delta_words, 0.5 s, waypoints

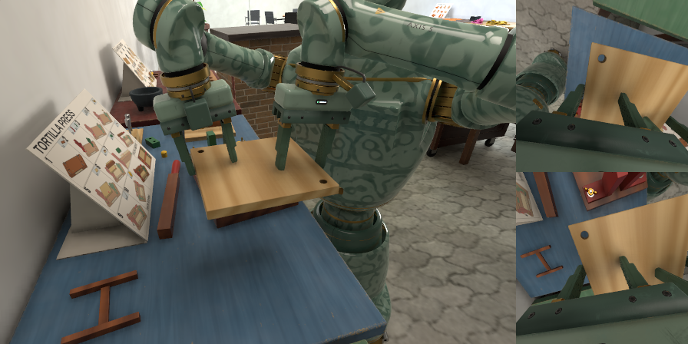R -85 235 439, 14 99 5, 95 -15 29, 62. L 65 238 435, -15 99 -5, -95 -15 -28, 62. Base. Camera 483, -2 51 86, 100 3 0

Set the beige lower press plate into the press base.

R right 7 up 1 away 2 tipright 1 close 2 L left 4 up 2 away 1 tipleft 1 close 2 B433399463
